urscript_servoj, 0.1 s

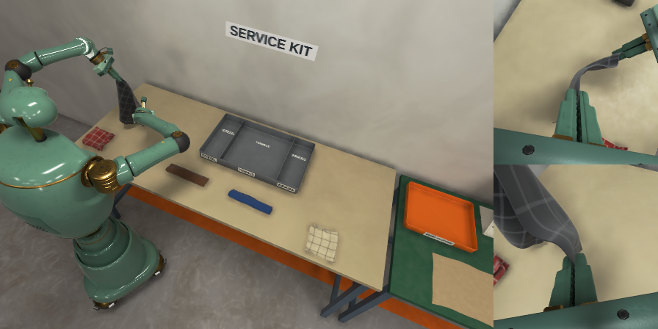R joints 94 34 -98 107 63 -52 -115, 565 -33 197, 58 46 -67, 63 -77 2, 2. L joints 122 28 -109 68 151 -78 157, 613 117 363, 22 -48 -85, -97 -23 -12, 2. Torso joints 355. Base. Camera -358 -900 1287, 60 17 -78, 35 -93 7
servoj([1.6414, 0.5962, -1.7163, 1.8629, 1.0942, -0.9150, -2.0087]) # right
rq_move(251) # right
servoj([2.1295, 0.4944, -1.8955, 1.1871, 2.6367, -1.3609, 2.7429]) # left
rq_move(251) # left
set_torso([0.355])
set_base([0.000, 0.000, 0.0000])

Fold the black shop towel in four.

servoj([1.7299, 0.6191, -1.7618, 1.8169, 1.3660, -0.8376, -2.3117]) # right
rq_move(255) # right
servoj([2.1177, 0.5076, -1.8858, 1.1789, 2.6731, -1.3858, 2.7011]) # left
rq_move(255) # left
